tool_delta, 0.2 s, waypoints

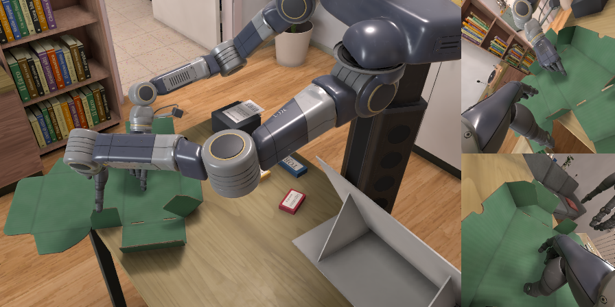R -248 887 933, 0 100 -1, -10 -1 -99, 50, tips 16 2 124, 15 90 125, 6 44 73, -10 41 65, -21 39 59. L -322 767 758, -13 99 -8, 20 -5 -98, 96, tips 15 10 124, 21 -102 125, 4 -105 126, -13 -105 121, -28 -101 104. Base. Camera 903, -1 65 76, 100 1 0

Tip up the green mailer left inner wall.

R502497519500501499498t500503500i500501500m500500499r500500499l500500500 L500499511500500500480t500485501i500510500m500510499r500513500l500509505 B500500500
